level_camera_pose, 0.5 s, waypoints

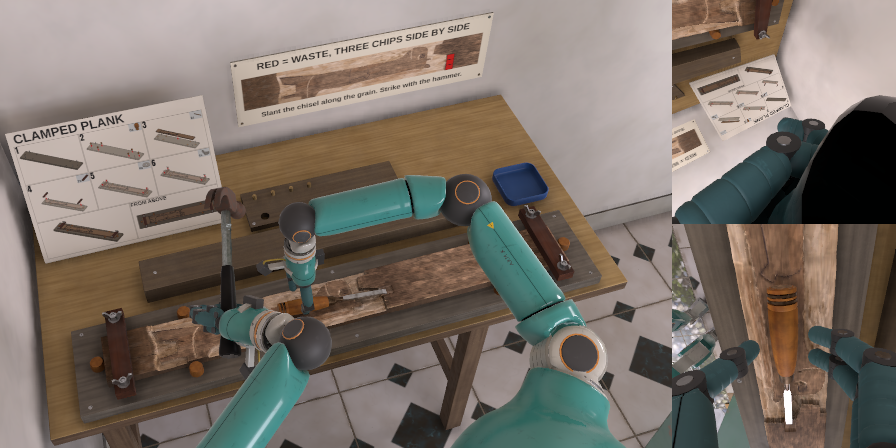R -64 1302 897, -1 100 1, -28 -1 96, 44, tips 0 -31 145, 12 30 147, -12 30 147. L -201 1026 680, -70 47 54, -71 -54 -45, 0, tips 0 3 139, 12 33 61, -12 32 60. Base. Camera 1376, 0 77 64, 100 0 0
R484825474499600501472499596044t500500500i500500500m500500500 L450757420430547554429446455000t500500500i500500500m500500500 B500500500

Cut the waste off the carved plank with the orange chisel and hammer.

R484832474499600501472499596044i500501500 L450756420431546555428447454000t500495498i500476462m500457460
